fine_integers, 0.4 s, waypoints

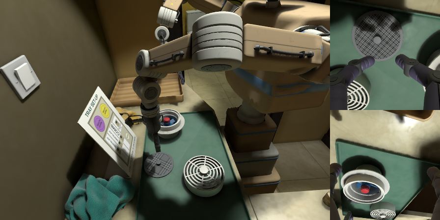R 388 -121 156, -4 26 -96, -99 -17 -1, 124, tips 0 -71 146, 0 70 147. L 463 220 105, 0 0 -100, 15 -99 0, 29, tips 0 23 146, 0 -23 147. Base. Camera 408 678 597, 2 -80 -60, -99 5 -10
38806,-12076,15564,-22571,19005,2952,12416,0,-7060,14633,0,7016,14675,46307,22037,10475,31299,2290,-7,2927,0,2317,14587,0,-2270,14672,0,0,0

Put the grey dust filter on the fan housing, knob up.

38768,-12000,15539,-22609,19001,2997,12456,0,-7081,14596,0,6913,14709,46774,23844,6487,31145,4288,-2,2960,0,2316,14592,0,-2253,14674,28,51,-2
